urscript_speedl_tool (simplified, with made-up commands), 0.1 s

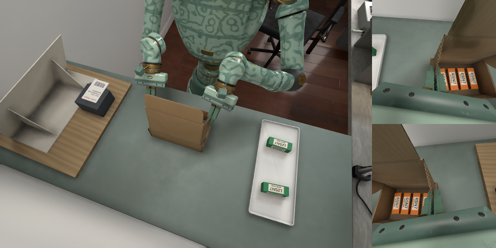R -161 654 401, -12 73 -67, -99 -3 14, 3. L 64 655 321, -34 73 -59, -85 4 53, 3. Base. Camera 820, -3 90 43, 100 4 0

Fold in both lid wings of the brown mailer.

right: speedl(in_tool([-0.048, -0.060, 0.000, -0.56, 0.42, 0.82]), a=5)
right: rq_move(246)
left: speedl(in_tool([-0.041, 0.064, 0.000, 0.57, 0.42, -0.84]), a=5)
left: rq_move(246)
set_base([0.000, 0.000, 0.00])
